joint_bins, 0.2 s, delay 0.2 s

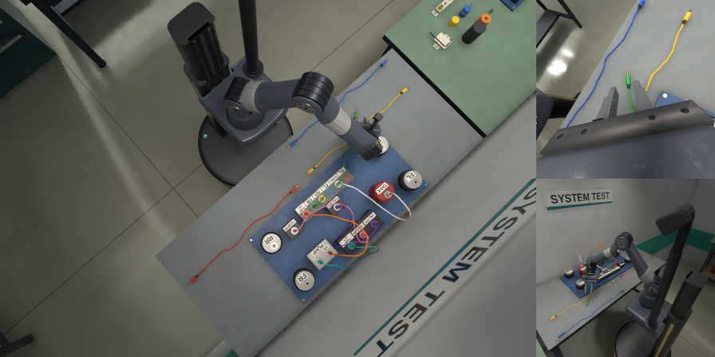R joints -22 46 82 44 74 51, 412 302 88, -45 53 -72, 77 64 0, 30. Torso joints 500. Base. Camera 466 -250 1370, -10 10 -99, 68 73 0

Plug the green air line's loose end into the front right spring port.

129 132 136 147 122 117 69 128 128 128 128
